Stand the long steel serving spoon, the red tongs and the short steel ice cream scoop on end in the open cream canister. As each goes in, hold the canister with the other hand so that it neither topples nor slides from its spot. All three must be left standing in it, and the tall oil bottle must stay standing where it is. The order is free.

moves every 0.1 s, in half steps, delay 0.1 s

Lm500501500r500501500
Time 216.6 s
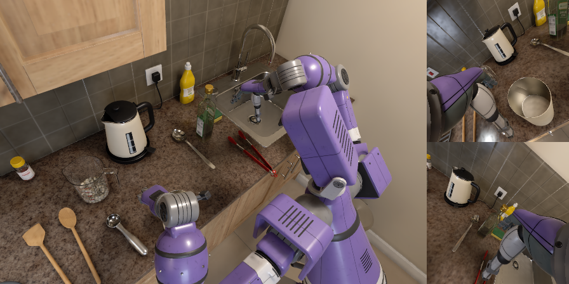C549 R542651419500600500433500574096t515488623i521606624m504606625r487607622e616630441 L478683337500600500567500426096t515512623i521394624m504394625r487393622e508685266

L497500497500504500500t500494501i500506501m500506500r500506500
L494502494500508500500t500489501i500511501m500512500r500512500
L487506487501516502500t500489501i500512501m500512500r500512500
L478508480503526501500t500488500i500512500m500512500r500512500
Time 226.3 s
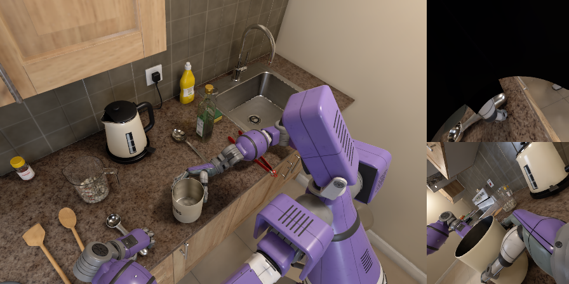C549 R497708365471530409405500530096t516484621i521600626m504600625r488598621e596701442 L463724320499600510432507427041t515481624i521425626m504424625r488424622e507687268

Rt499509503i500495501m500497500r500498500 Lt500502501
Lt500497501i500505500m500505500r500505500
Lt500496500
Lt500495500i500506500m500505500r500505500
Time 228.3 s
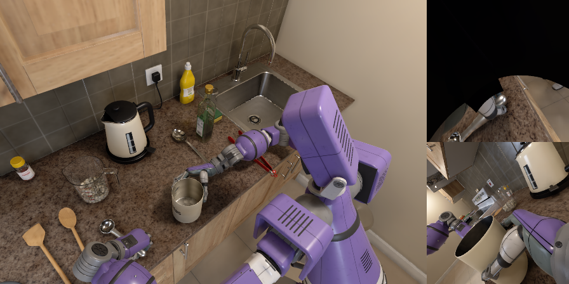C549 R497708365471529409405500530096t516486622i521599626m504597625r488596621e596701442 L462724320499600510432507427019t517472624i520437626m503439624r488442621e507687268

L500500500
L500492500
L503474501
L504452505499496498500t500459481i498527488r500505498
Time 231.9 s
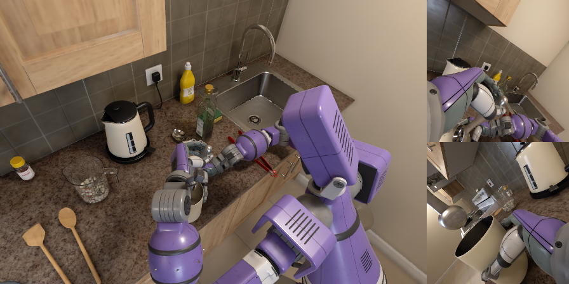C549 R497708365471530409405500530096t516486622i521599626m504597625r488596621e596701442 L507646366568542560563510423019t514473624i522439626m503438625r487439622e506684268

L497534499501500496500e508534497
Rm501499501 L497546499
L497554497499500498500
L494558496
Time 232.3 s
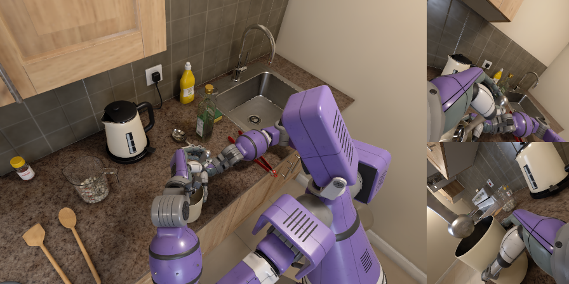C549 R497708365471530409405500530096t516486622i521599626m504597625r488596621e596701442 L507653366569540560563508423019t514473624i522439626m503438625r487439622e507691268

L492564494
L492570494
L492574494
L491572492
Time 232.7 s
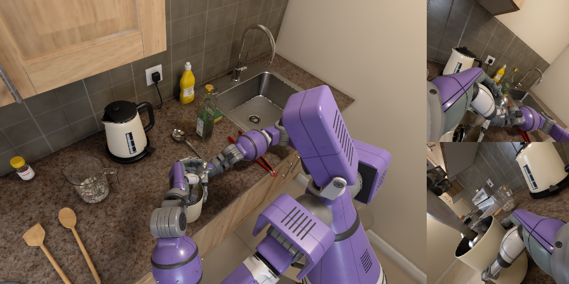C549 R497708365471530409405500530096t516486622i521599626m505597626r488596621e596701442 L505666365569540560563508423019t514473624i522439626m503438625r487439622e511703269

L493566492
L494556494
L495544497
L495532497
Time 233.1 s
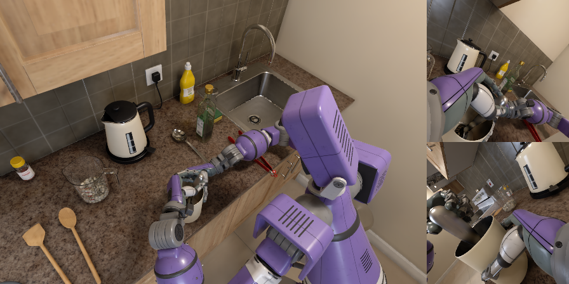C549 R497708365471530409405500530096t516486622i521599626m505597626r488596621e596701442 L504680363569540560563508423019t514473624i522439626m503438625r487439622e518714269

L497520497
L499514498t501459482m501512495r501509496
hold
hold
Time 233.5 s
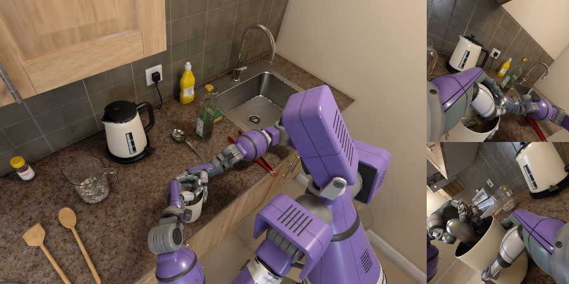C549 R497708365471530409405500530096t516486622i521599626m505597626r488596621e596701442 L503686363569540560563508423019t514473624i522439626m504438625r487439622e520718270

hold
Lt500477493i498513495m501506497r501504499
L500500500t500499500i500499500m500499500r500500501
Lt500501500r500499500
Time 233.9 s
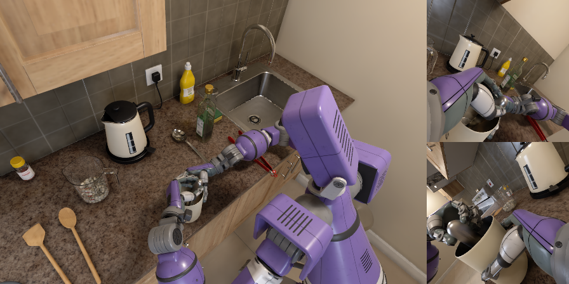C549 R497708365471530409405500530096t516486622i521599626m505597626r488596621e596701442 L503686363569540560563508423020t514474625i522439626m504439625r487440621e521718270

Lt500501500i501498500m500498500r500498500
Lt500501499i500498500m500498500r500498499
Lt500501499i500497500m500497500r500497500
Lt500505499i500491500m500492500r500491500
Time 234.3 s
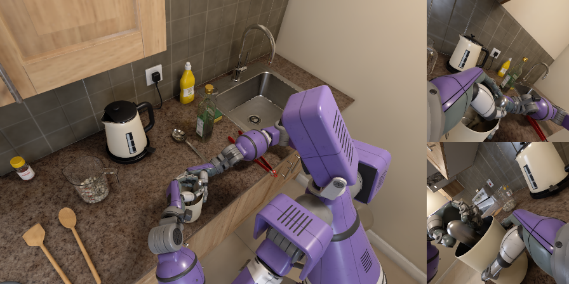C549 R497708365471530409405500530096t516486622i521599626m505597626r488596621e596701442 L503686363569540560563508423025t514477625i522437626m504436625r487437622e521718270

Li500491500m500491500r500490500
Lt501503500i499493499
Lt501500500m500497500
Li499499500
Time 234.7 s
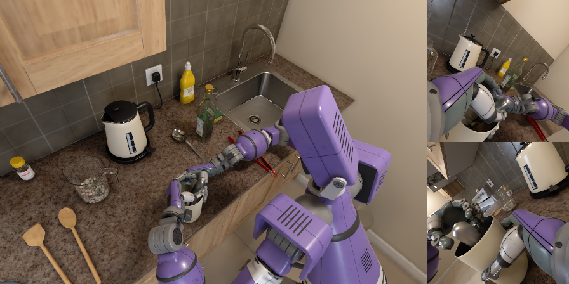C549 R497708365471530409405500530096t516486622i521599626m505597626r488596621e596701442 L503686363569540560563508423038t514481624i522428626m504428625r487428622e521718270

Lt500499500
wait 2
Rt500503501i500497501m500499500 L489494491
Rt499500500i500501500m500499500 L474488479
Rt500499500m500501500r500501500 L456482464
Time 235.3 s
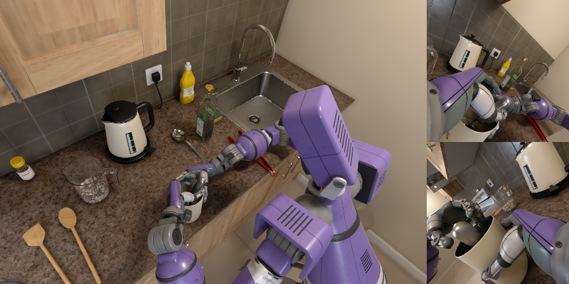C549 R497708365471530409405500530096t516486622i521599626m505597626r488596621e596701442 L502685362569540560563508423038t515480624i521427626m504427625r487427622e520718270

Rt500498499i500502499m500502500r500502500 L442480452499498498500
R503496508t500498498i500502499m500503500r500503500 L437486449501498496500
R506492517t500496498i500504499m500504500r500504500 L444502458502498493500
R513486534t500494496i500515493m500513496r500511499 L451524468501498491500
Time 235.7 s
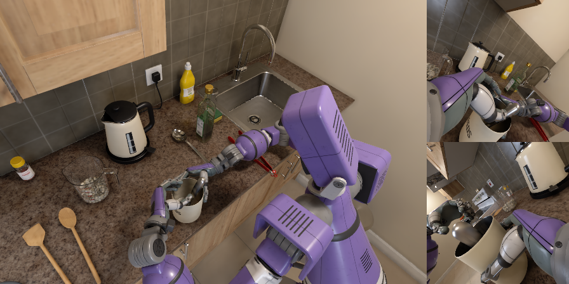C549 R497707365471530409405500530096t516483621i521599626m505599626r488598621e597701442 L492682353569539561564507423038t515480624i521427626m504427625r487427622e518715269

R518480547t497488493i500521489m500519492r500521492 L460540475501496489500
R518476553t497491495i500516491m499517492 L470552485499496490500
R518474555t500496497i500511492m499510494r500512493 L475556487499498492500
R519474557t501501500i500503497e534450527 L479556488500498494500
